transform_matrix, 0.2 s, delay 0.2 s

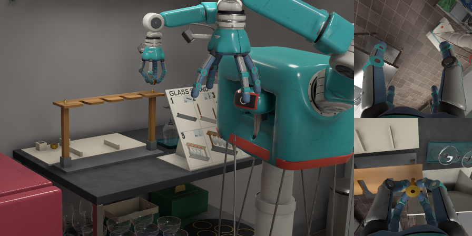R 175 -576 282, -1 1 -100, -81 58 1, 24, tips 0 -18 123, 18 0 123, 0 19 123, -19 0 123. L 436 398 436, 0 0 -100, 0 -100 0, 126, tips 0 73 123, 73 0 123, 0 -73 123, -73 0 123. Base. Camera 1047 1418 656, -43 -87 -23, -90 43 3
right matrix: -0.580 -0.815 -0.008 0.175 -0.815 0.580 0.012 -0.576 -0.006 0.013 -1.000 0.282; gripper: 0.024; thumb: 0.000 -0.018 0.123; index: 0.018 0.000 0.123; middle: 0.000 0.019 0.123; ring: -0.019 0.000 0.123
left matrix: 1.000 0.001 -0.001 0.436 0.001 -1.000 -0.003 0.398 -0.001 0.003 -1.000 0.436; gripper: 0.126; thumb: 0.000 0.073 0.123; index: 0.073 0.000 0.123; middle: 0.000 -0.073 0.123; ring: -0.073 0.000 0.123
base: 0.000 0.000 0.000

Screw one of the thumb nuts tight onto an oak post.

right matrix: -0.580 -0.815 -0.008 0.175 -0.815 0.579 0.011 -0.580 -0.005 0.013 -1.000 0.274; gripper: 0.009; thumb: 0.000 -0.008 0.118; index: 0.003 0.000 0.115; middle: 0.000 0.003 0.115; ring: -0.004 0.000 0.116
